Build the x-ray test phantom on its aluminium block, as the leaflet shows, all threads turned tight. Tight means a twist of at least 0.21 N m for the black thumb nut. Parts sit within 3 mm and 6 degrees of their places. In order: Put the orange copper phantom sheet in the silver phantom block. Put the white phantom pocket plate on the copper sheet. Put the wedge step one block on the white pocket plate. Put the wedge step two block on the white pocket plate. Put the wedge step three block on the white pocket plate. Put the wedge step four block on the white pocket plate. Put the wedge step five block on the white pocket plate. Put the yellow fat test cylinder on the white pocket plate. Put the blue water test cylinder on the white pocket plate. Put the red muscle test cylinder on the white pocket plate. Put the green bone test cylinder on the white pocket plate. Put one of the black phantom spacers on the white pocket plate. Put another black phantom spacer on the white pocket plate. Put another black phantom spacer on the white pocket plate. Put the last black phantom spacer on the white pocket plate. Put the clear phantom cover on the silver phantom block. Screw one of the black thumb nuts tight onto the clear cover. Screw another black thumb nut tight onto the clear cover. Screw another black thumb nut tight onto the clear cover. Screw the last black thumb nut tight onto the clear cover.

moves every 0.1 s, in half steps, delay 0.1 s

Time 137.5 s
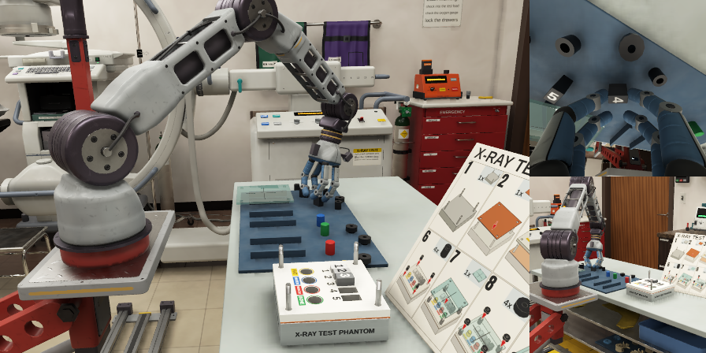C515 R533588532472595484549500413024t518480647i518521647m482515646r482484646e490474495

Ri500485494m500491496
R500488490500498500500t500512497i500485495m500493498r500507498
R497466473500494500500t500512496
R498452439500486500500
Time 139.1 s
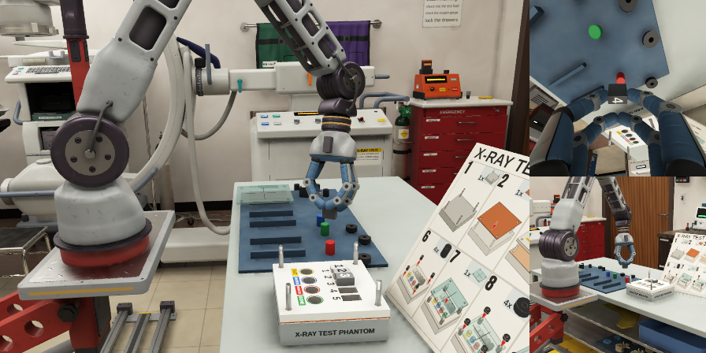C515 R530569453488596474591500458023t518481646i518520646m482506642r482493642e474441453

R496478355501466498500
R497484356501466498500
R497494353500466500500
R498512362500468500500
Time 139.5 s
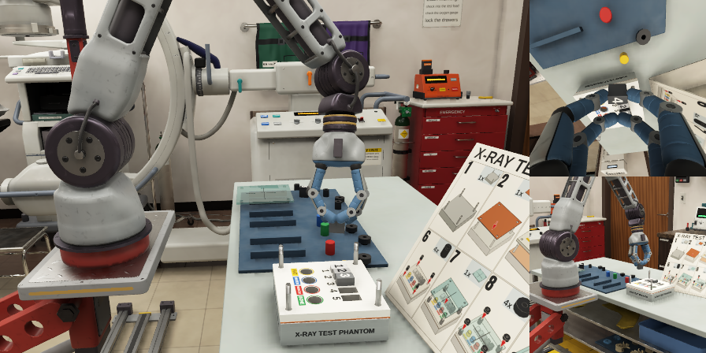C515 R529565424495596474598500482023t518481646i518520646m482506642r482493642e466436440

R498528374500472500500
R499540404498478499500t500511496i500484494
R498544442498486499500
R502536474
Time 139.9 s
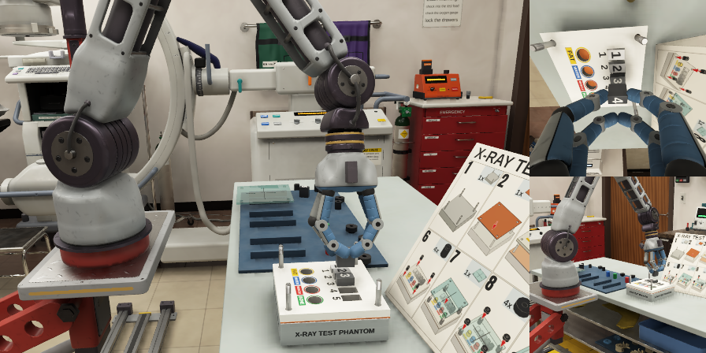C515 R528570398500597474600501502023t518481646i518520646m482506642r482493642e468437429

R502522491
R501508498
hold
hold
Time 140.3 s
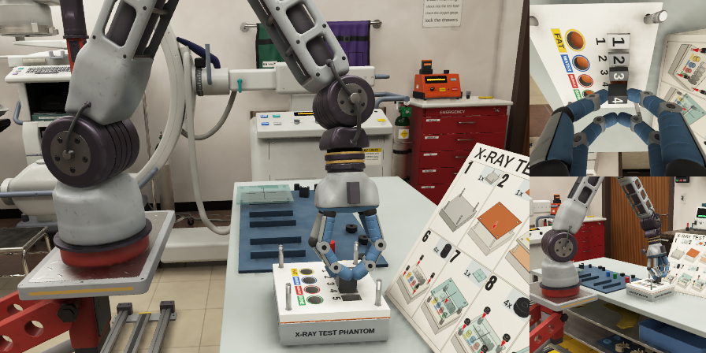C515 R528575395501596473600500504023t518481646i518520646m482506642r482493642e471439426

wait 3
R502502501
R504504505501498498500
R505506506
R502506504
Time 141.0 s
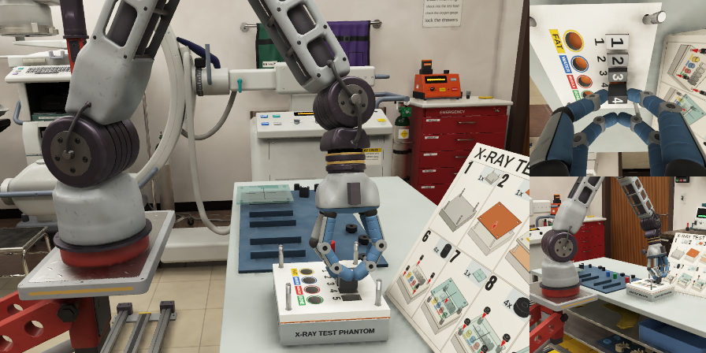C515 R528575395501596474600500505023t518481646i518520646m482506642r482493642e471440426

R500506500
R500508497
R500510493
R501510496
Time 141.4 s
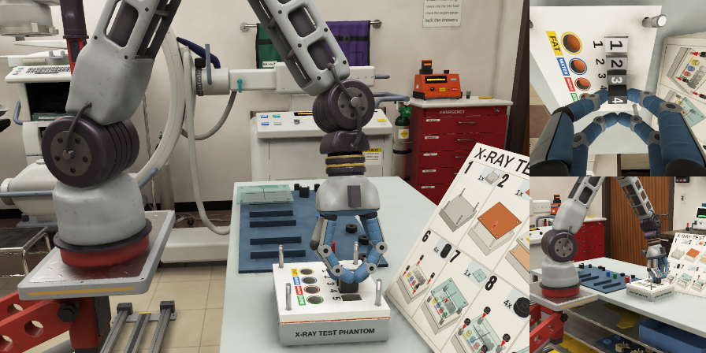C515 R528577396502596474600500505023t518481646i518520646m482506642r482493642e472440426

R500510500
R501508506
R500506503
hold
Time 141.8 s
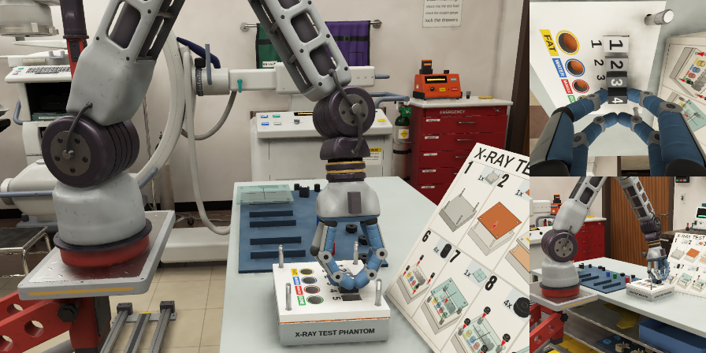C515 R528579396502597474600500505023t518481646i518519646m482506642r482493642e474441426

R500500500
hold
hold
R500502500
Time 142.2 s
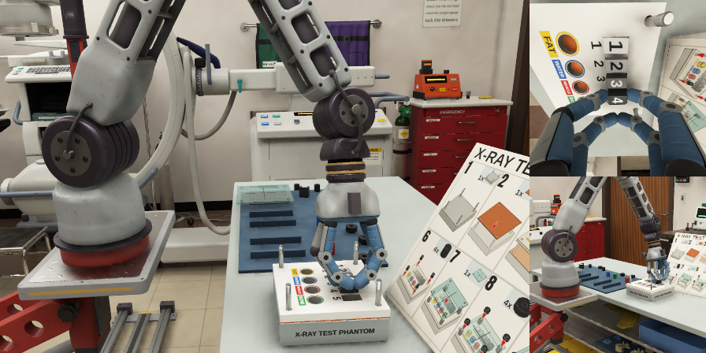C515 R528579396502597474600500505023t518481646i518519646m482506642r482493642e474441426

R500504500t500507497i500489496m500498499r500502499
R500506500t500502500i500497500m500499500r500501500
Rt500499500i500501500m500501500r500499500
hold
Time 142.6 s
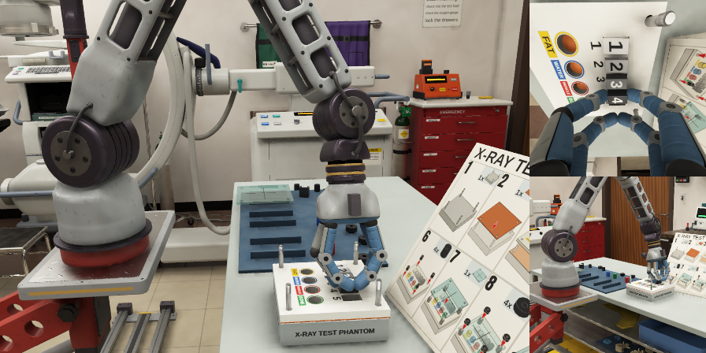C515 R529580396502597474600500505024t518480646i518520646m482506642r482493642e475441426

Rt500499500i500501500m500501500r500499500
Rm500501500r500499500
Rt500497499i500503499m500504500r500496500
Rt500495500i500505500m500511502r500489502
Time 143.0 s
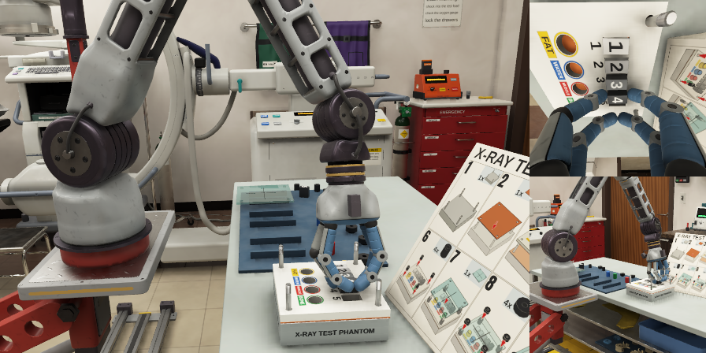C515 R528580396502597474600500505027t518478647i518522647m482507642r482491643e475442426

Rt500496500i500504500m500514503r500487503
Rt500499500i500502500m500512503r500489503
R500488500t500501500i500499500m500508502r500493502
R499460502i500499500r500496501
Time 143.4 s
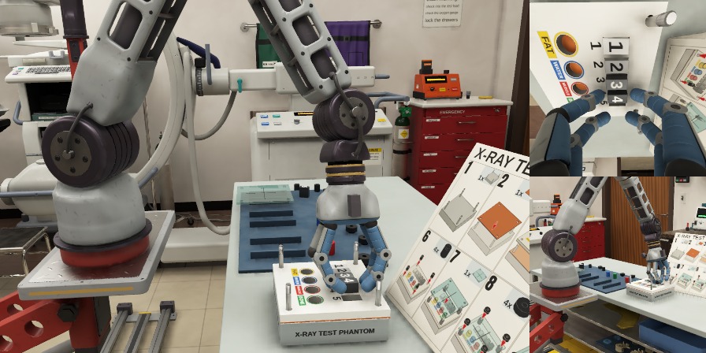C515 R528580396502597474600500505035t518474646i518526646m482520645r482479645e475442426

R499440514t500499500i500501500m500504501r500496501
R499436542502502501500
R500450574502506501500
R499468609500510500500
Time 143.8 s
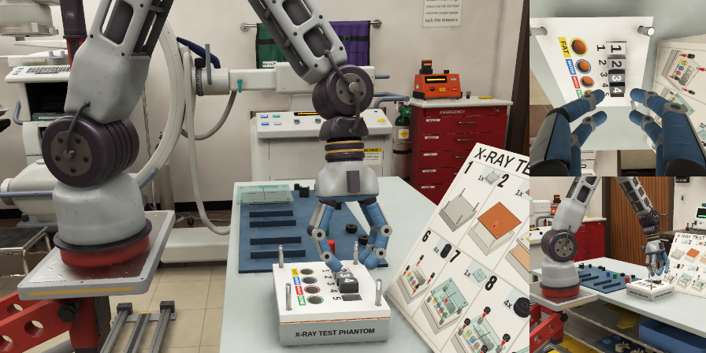C515 R528570399501597474600500505035t518474646i518526646m482525646r482475647e467437429

R498488630500510500500
R498502640502512501500
R497510642502512501500
R497516642502512501500
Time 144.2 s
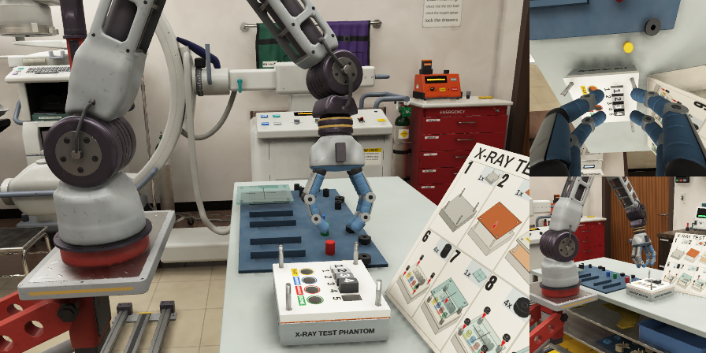C515 R528566424500597474600500498036t518474646i518526646m482526646r482474647e464435440

R495516641503510500500
R498516640503512500500
R498516640502512501500
R498516640502512501500
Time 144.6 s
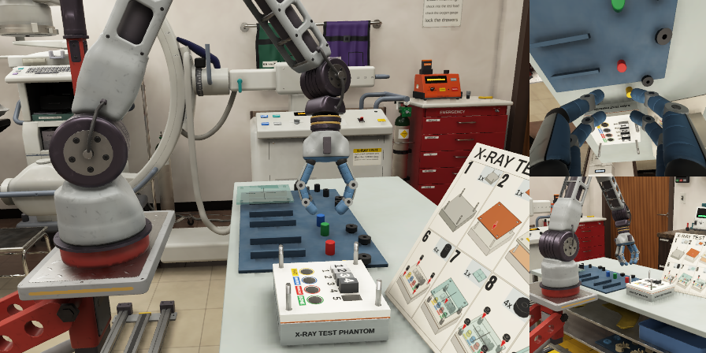C515 R527569453498597474599500489037t518474646i518526646m482526646r482474647e468438452

R498516640502512501500
R498516640502510501500
R498516640502510501500
R496514639501512498500
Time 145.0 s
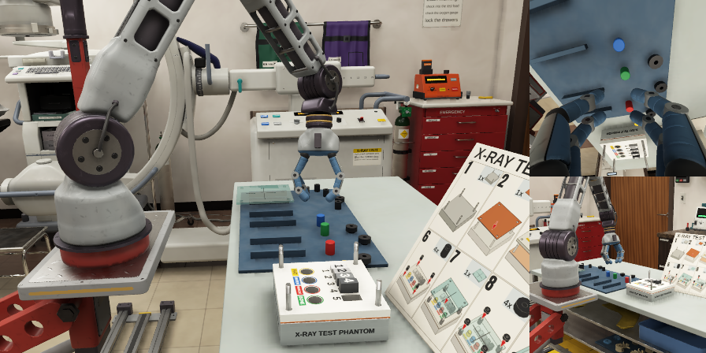C515 R527572482495596474598500481037t518474646i518526646m482526646r482474647e472443467

R498516640501512498500
R498516640503512500500
R498516640502510501500
R496514639502510501500
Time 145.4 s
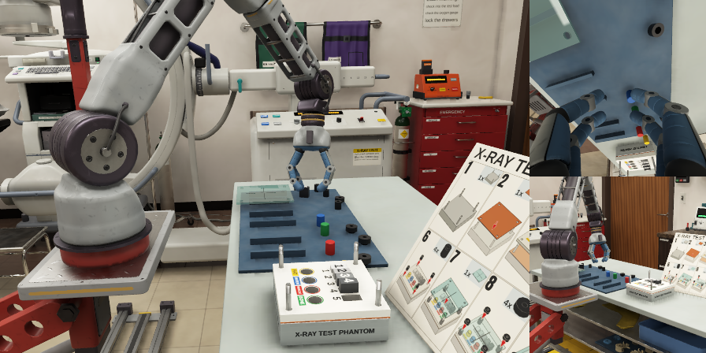C515 R527575511493597475596500473037t518474646i518526646m482526646r482474647e475452482

R497516635502510501500
R497516622503510500500
R498516603503508500500
R498516576500506500500
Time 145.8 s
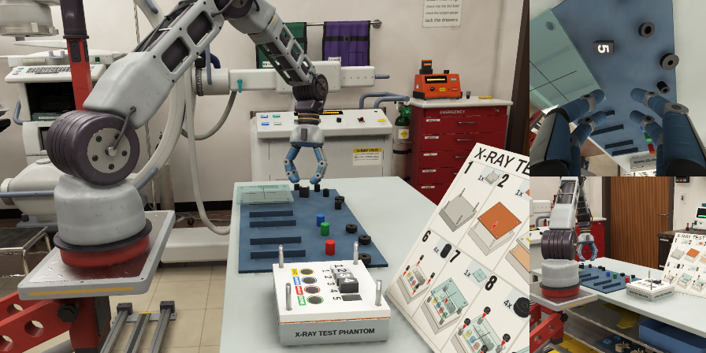C515 R526578538491597476594500466037t518474646i518526646m482526646r482474647e477464498

R501516546500504500500
R500512520
hold
R500502500
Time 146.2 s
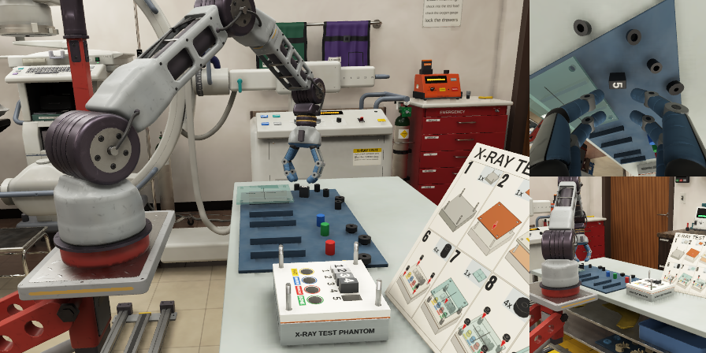C515 R526581549490597476593500463037t518474646i518526646m482526646r482474647e478471504

hold
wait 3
R501512498
R501524498500498500500
R501528498
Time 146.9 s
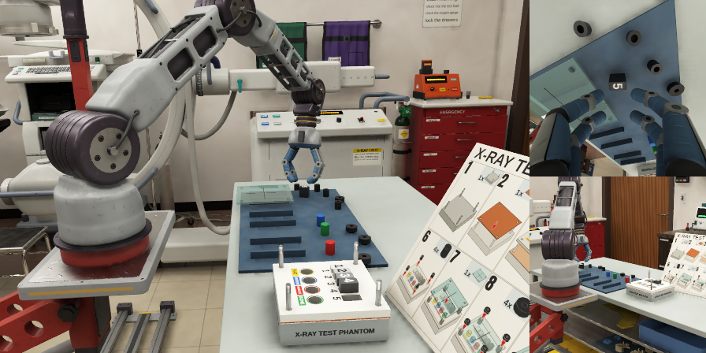C515 R526581549491597476593500463037t518474646i518526646m482526646r482474647e478471504

R500522500500498500500
R502516501
R500512500t500501500i500499500m500499500r500502500
R500506500t500504500i500495500m500495500r500506500
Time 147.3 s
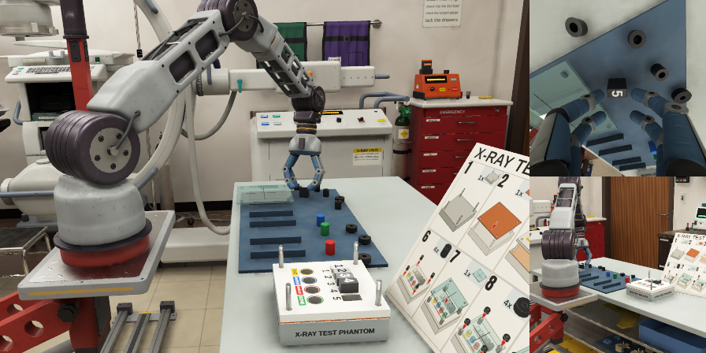C515 R526587549491597476594500465037t518474646i518526646m482526646r482474647e480473506

R500504500t500508500i500492500m500492500r500509500
Rt500510500i500489500m500489500r500511500
Rt500510500i500490500m500490500r500506500
Rt500499500i500501500m500495500r500506500
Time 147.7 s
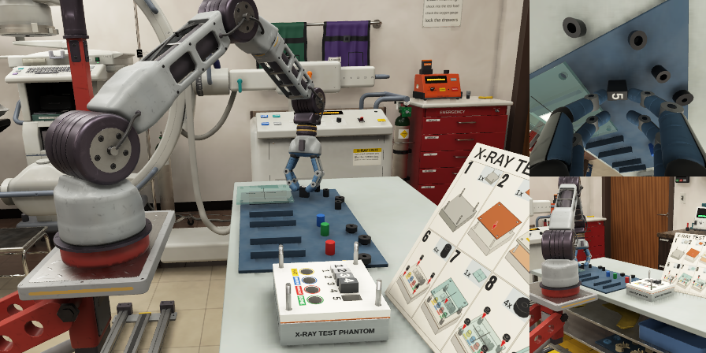C515 R526588549491597476594500465025t518480647i518521647m482519647r482482647e480474506

Rt500503499i500495498m500498499r500503499
R501498496t500508497i500488496m500494497r500509497
R500478483t500513496i500482494m500488495r500513494
R501458461500498500500t500514495i500481493m500487495r500514494
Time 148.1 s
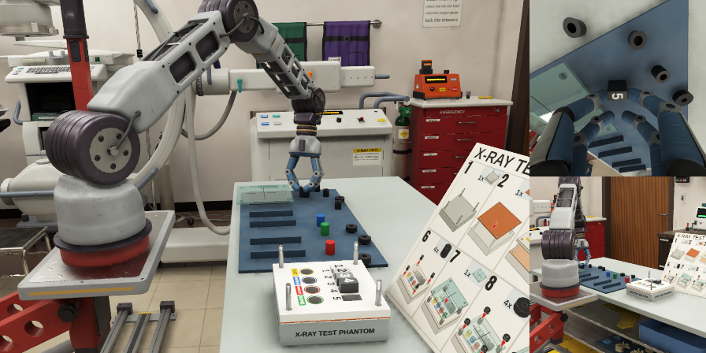C515 R526588549491597476594500465024t518480647i518520647m482512645r482489646e480474506

R501454421501494498500m500491496r500509496
R502464387503492500500r500507497
R501472364503490500500i500481493
R502480360503490500500
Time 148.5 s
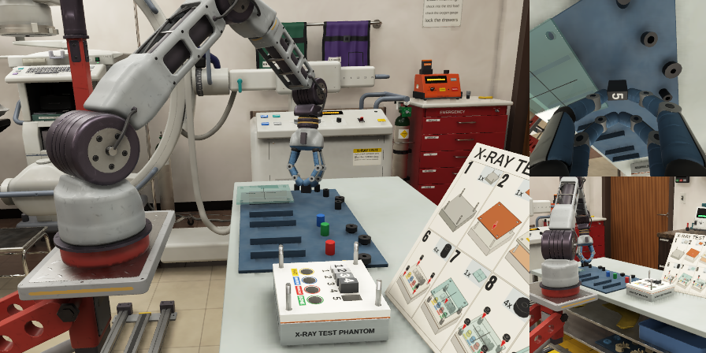C515 R527580534492597477595500468022t518481647i518520647m482507643r482495643e478462496

R502482360501490498500
R503484358501490498500
R503484358501490498500
R503484358502492501500
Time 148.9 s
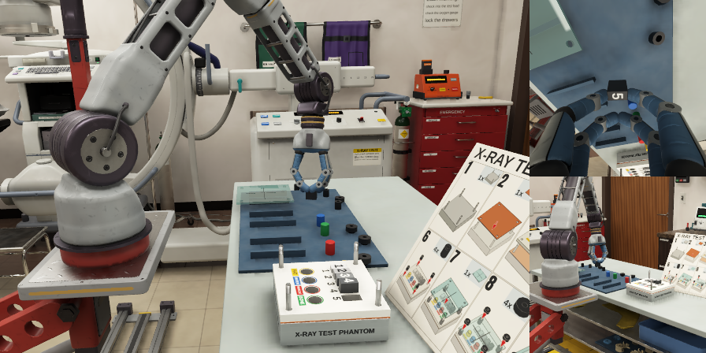C515 R527576505494598479597500475022t518481647i518520647m482506643r482495643e475449479

R502482360502492501500
R502482360501490498500
R502482360501490498500
R505484359501490498500
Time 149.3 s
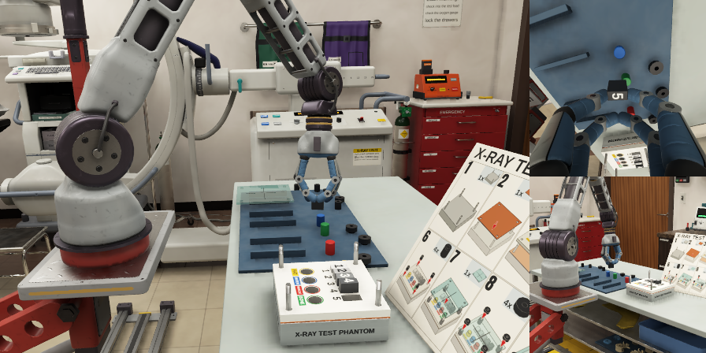C515 R527572476496598480598500481022t518481647i518520647m482506643r482495643e471441462

R503484358501490498500
R502482360501490498500
R502482360502490501500
R505484359502490501500
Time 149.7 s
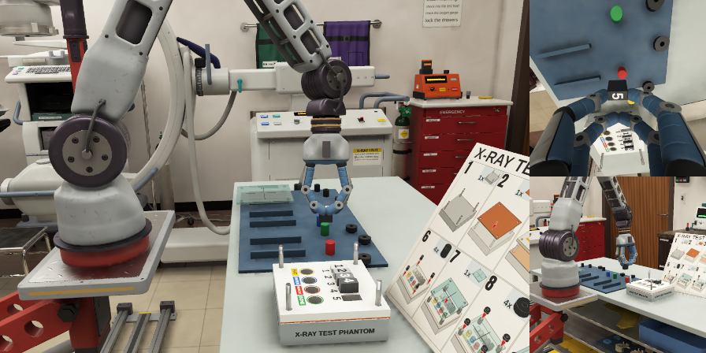C515 R528569447498598482599500488022t518481647i518520647m482506643r482495643e467437448

R505486359500492500500
R503488358501492498500
R503496358501490498500
R504504361502490501500
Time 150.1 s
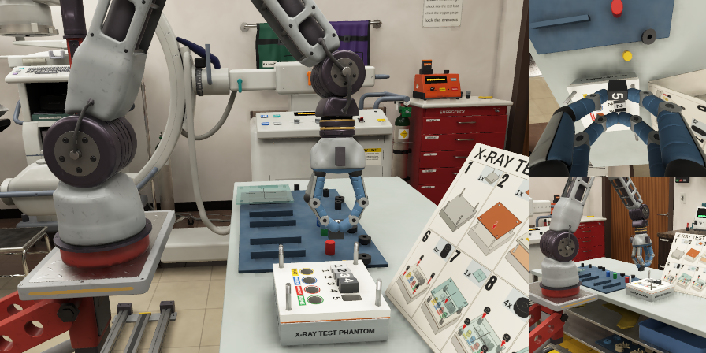C515 R528566418499599484600500495022t518481647i518520647m482506643r482495643e464435435

R504516374502492501500
R504526391500492500500
R502536427
R503540462
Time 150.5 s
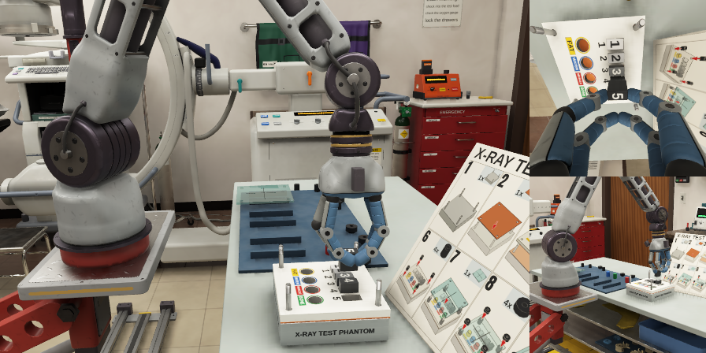C515 R528569392500599486600500501022t518481647i518520647m482506643r482495643e467438423

R502528487
R502514497
hold
hold
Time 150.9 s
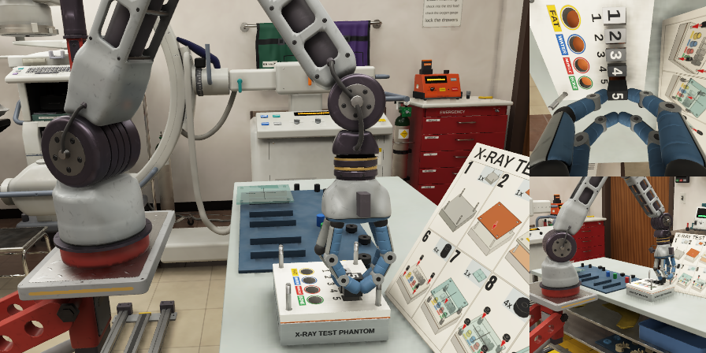C515 R528575387500599486600500502022t518481647i518520647m482506643r482495643e471441419

R499498502
hold
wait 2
R499500502503498500500
R499502504504498501500
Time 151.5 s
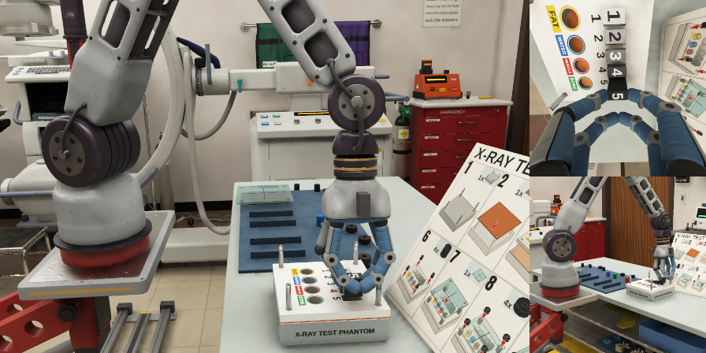C515 R529575387500599485600500502022t518481647i518520647m482506643r482495643e471441419

R499504504504498501500
R502508501
R500510497
R501512496
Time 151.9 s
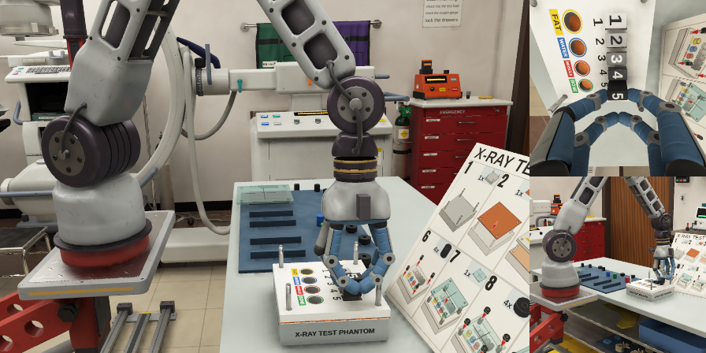C515 R528576388500599488600500503022t518481647i518520647m482506643r482495643e472441419

R500510500
R499510504
R500506507
R499504504
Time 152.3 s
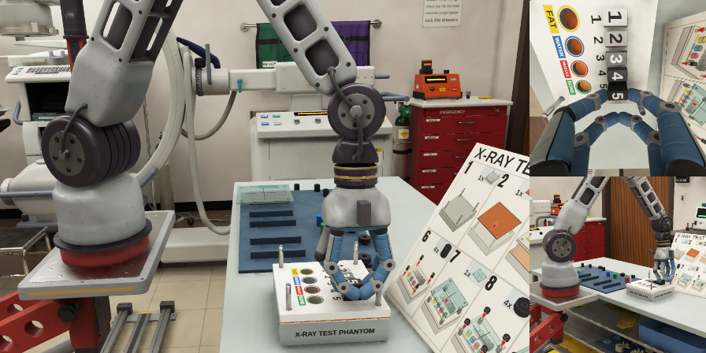C515 R528578388500599488600500503022t518481647i518520647m482506643r482495643e473442418

hold
hold
hold
R500502500
R500506500t500510496i500486495m500495497r500505497
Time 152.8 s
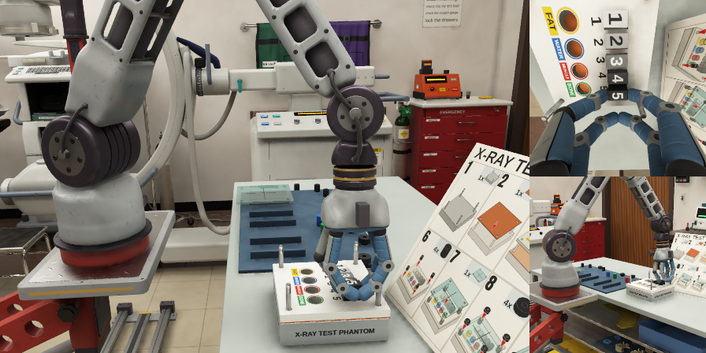C515 R528578389500599488600500503022t518481647i518520647m482506643r482495643e473442418

R500508500t500504499i500495499m500498499r500502499
Rt500499500i500501500m500501500r500499500
hold
Rt500499500m500501500r500499500
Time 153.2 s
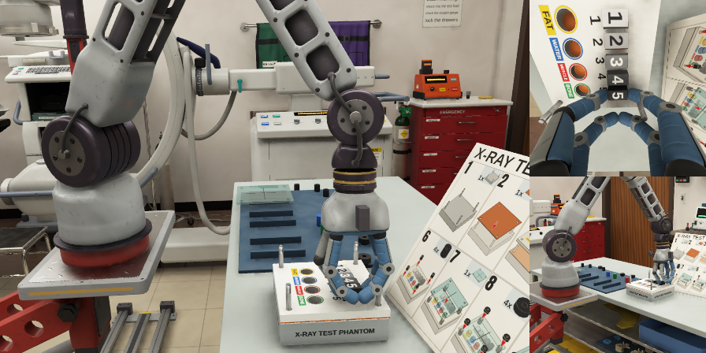C515 R528580389500599488600500503026t518480647i518521647m482508643r482493644e474443418

Rt500499500i500500499m500501500r500499500
Rt500497500i500503500m500503500r500497500
Rt500494499i500507499m500510501r500490501
Rt500494499i500507500m500515502r500484502
Rt500497500i500504500m500514503r500485503
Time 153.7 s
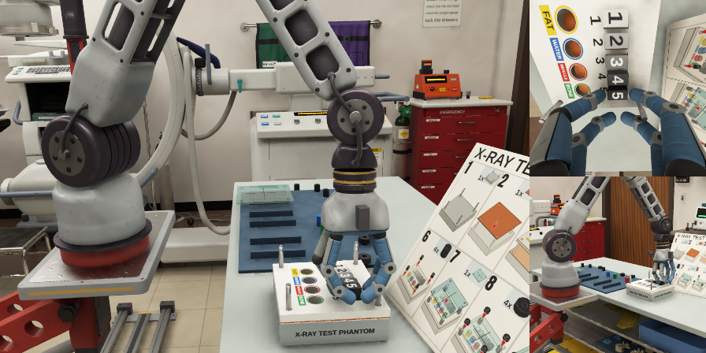C515 R528579389500599488600500503035t518475647i518526647m482514644r482487644e474443418

Ri500501500m500512502r500490502
R500490500t500501500i500499500m500506501r500495501
R500466500m500502500
R501444508497500500500t500504500i500497500m500497500r500502500
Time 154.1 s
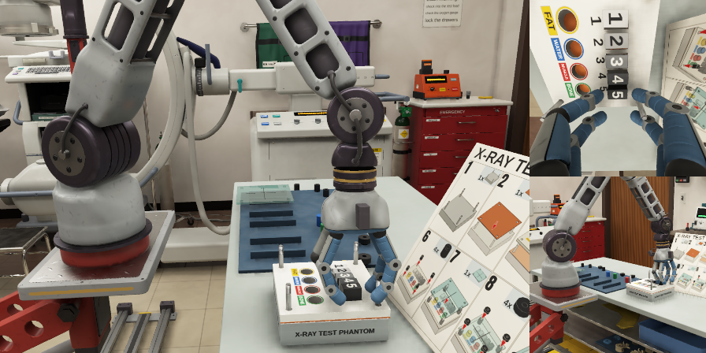C515 R528578389500599488600500503038t518473647i518528647m482527646r482475646e474442418

R504440528494500501500t500501500i500499500m500499500r500501500
R508452556490500500500t500505499i500493499m500494499r500507499
R513468590484500498500t500502500i500498500m500498500r500502500
R518482617478498499500t500503499i500497499m500497499r500503499
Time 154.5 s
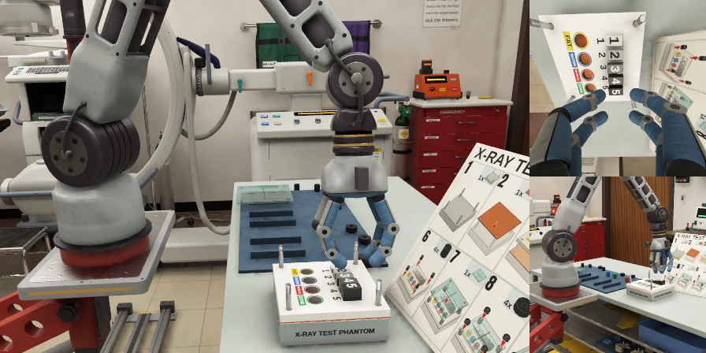C515 R529567396500598483600500503030t518477646i518524646m482523646r482478646e467438424

R520490637476498499500t501500500i500499500m500500501r500499500
R520498634476500499500
R516510616480500497500t500499501r500498501
R513528587486500499500
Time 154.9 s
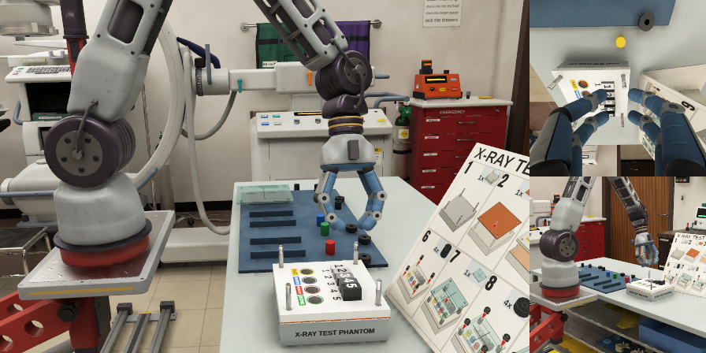C515 R533565419501595468600501504028t519478646i518522646m482523647r482479646e468437439

R508550550493500500500
R505566521497500500500
R499566504
R500550500
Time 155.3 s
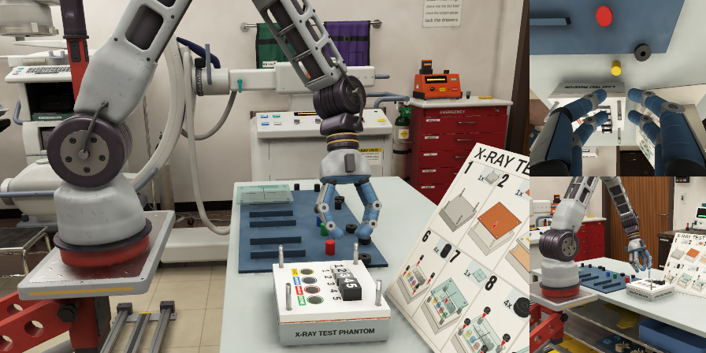C515 R535576431501592461600501504029t518477647i518522646m482523647r482477647e476442448

R500526500
R500508500
R500502500
hold
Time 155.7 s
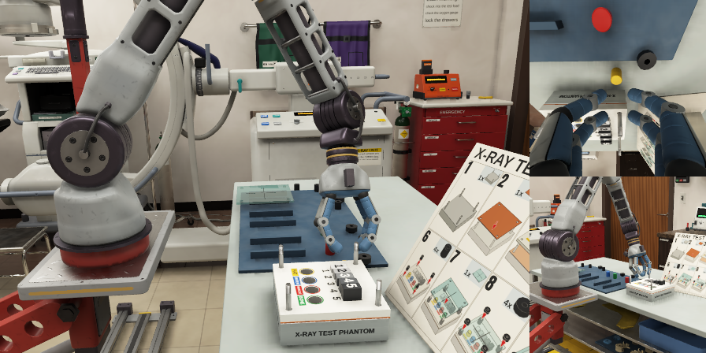C515 R535581431501592461600500505029t518477647i518522646m482523647r482477647e481445448

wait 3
R499518502
R498534503500502500500
R498540503
R499532502
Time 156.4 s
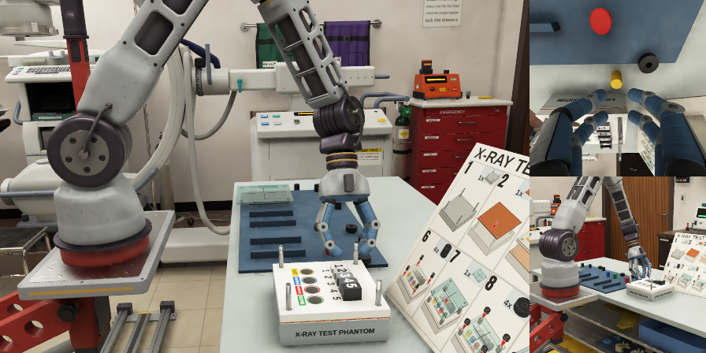C515 R535584432501592461600501504029t518477647i518522646m482523647r482477647e483447449

R500524500
R500516500t500503500i500499501m500498500r500502500
R500510500t500506500i500496501m500494500r500505500
Rt500506500i500495500r500505500
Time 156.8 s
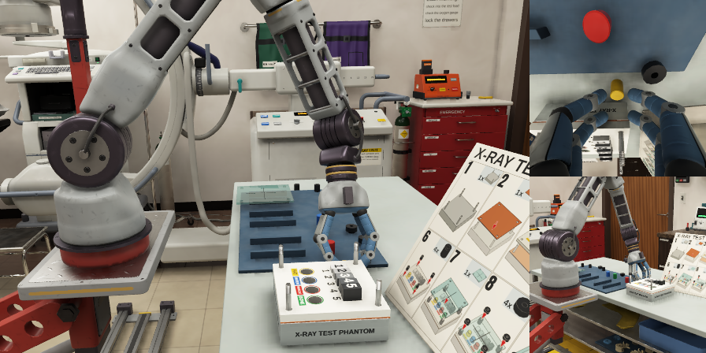C515 R535590432501592461600500504028t518478647i518522647m482522647r482478647e487450449

Rt500506500i500494500m500494500r500505500
Rt500506500i500494500m500494500r500505500
Rt500501500i500499500m500494500r500505500
Rt500500499m500494500r500505500
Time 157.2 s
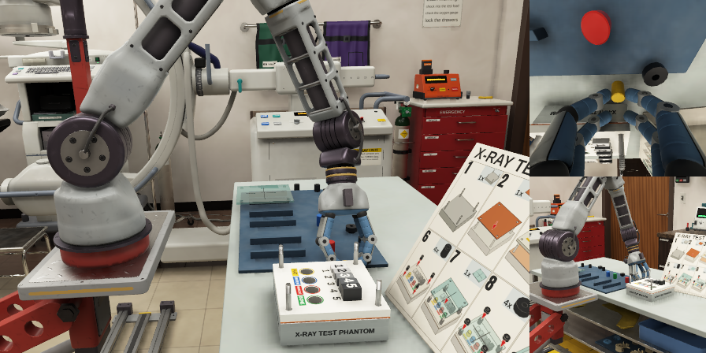C515 R535590432501592461600500504017t518485647i518518648m482515647r482483647e488450450

Rr500505500
Rt500508498i500491497m500494497r500505498
Rt500512496i500484494m500490494r500510495
Rt500514495i500480492m500486493r500513493
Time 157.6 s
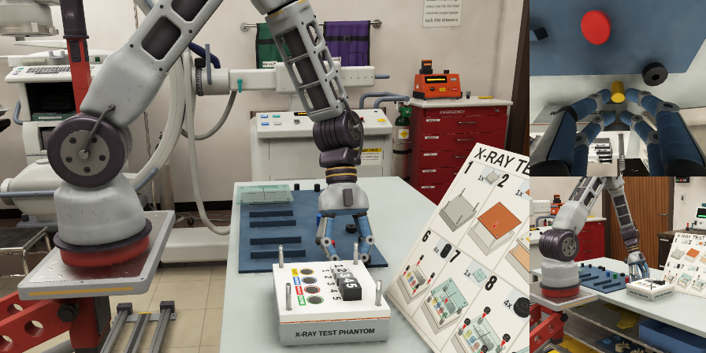C515 R535590432501592461600500504018t518484647i518518647m482510647r482489647e488450450

Ri500480492m500490495
R500498500
R500474500
R500444500
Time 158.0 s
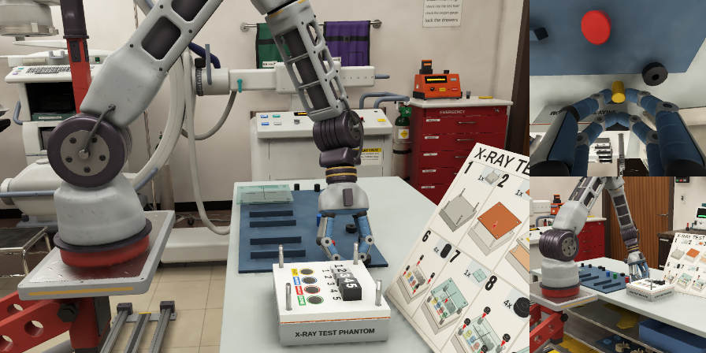C515 R535590432501592461600501504014t518486647i518517647m482505643r482493644e487450450

R500422500
R498418499
R487430488501498498500
R475452474503494500500
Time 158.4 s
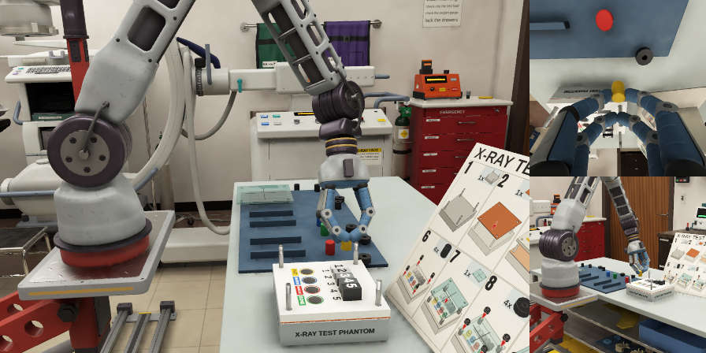C515 R534574432502592461600500504014t518486647i518517647m482505643r482493644e478443448

R456476452507490500500
R440492436510486503500
R429506425512484501500
R431516429512484501500
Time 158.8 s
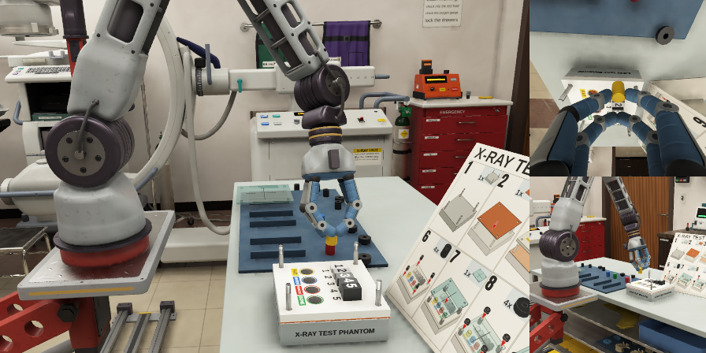C515 R525570421504594467599500512014t518486647i518517647m482505643r482493644e466436442

R444524444509488502500
R466528462504492501500
R483522483502496501500
R493510492
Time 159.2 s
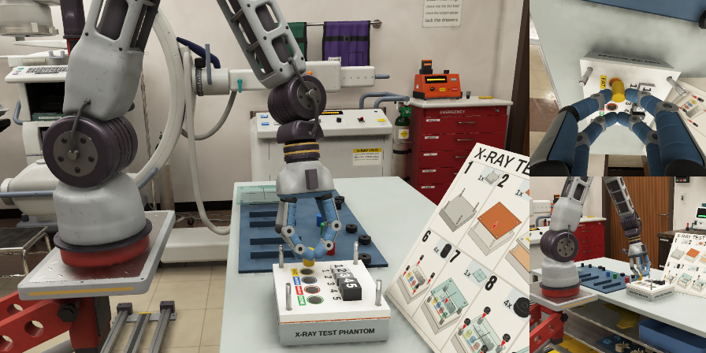C515 R515575411506596473598499520014t518486647i518517647m482505643r482493644e461434435

hold
hold
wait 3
R500500503
R499502504
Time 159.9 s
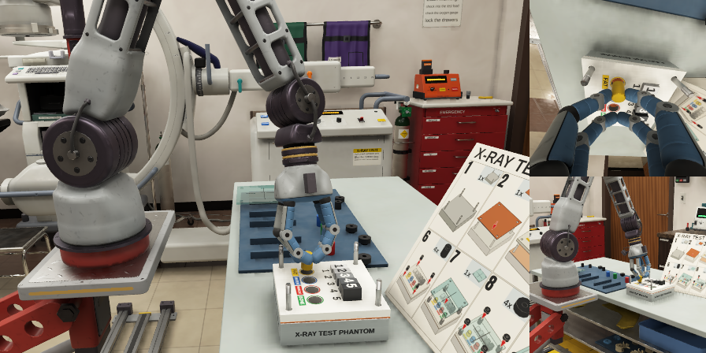C515 R514576411506596473598499520014t518486647i518517647m482505643r482493644e462434434

R499504504502500501500
R500506500
R502508494
R500510493
